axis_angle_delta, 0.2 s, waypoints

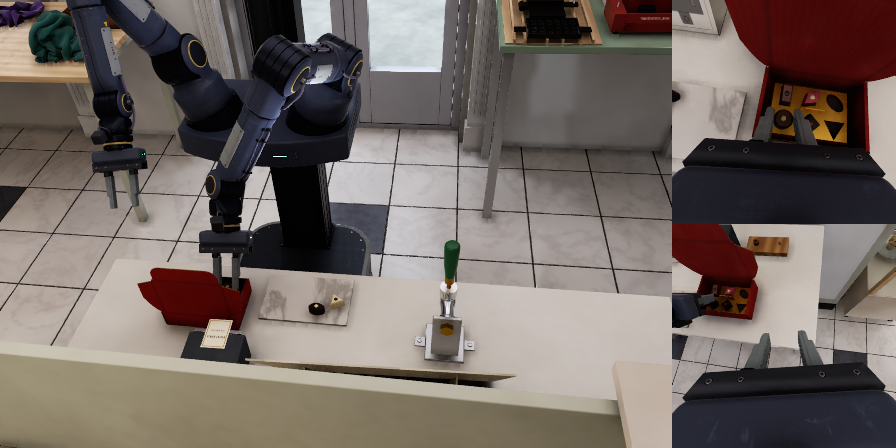R 438 -243 942, 63 14 -77, 21 -98 -1, 40. L 554 14 817, 64 5 -76, 8 -100 0, 28. Base. Camera 1373 472 1835, -70 -17 -69, -16 98 -7

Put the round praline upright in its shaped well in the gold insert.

right position: 0.0 0.0 0.0; rotation: -0.99 0.11 0.00 0.1
left position: 0.2 0.0 -1.6; rotation: -0.25 -0.90 -0.35 0.1; gripper: 2.4
base: 0.0 0.0 0.0
